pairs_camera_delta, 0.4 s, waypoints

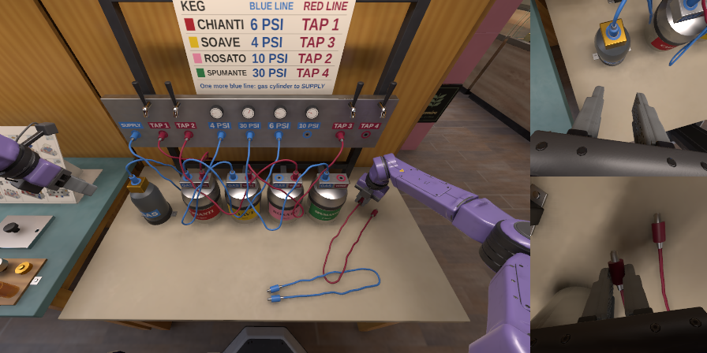R 384 96 807, 1 60 80, 71 56 -43, 17. L -473 26 526, 15 40 90, 91 31 -29, 38. Base. Head 1 48. Camera 738, 0 -67 -74

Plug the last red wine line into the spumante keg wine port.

R: position x=+32 y=-3 z=-130 rotation rx=-31.2 ry=+4.7 rz=+4.9 grip=-17 | L: position x=+0 y=+0 z=+0
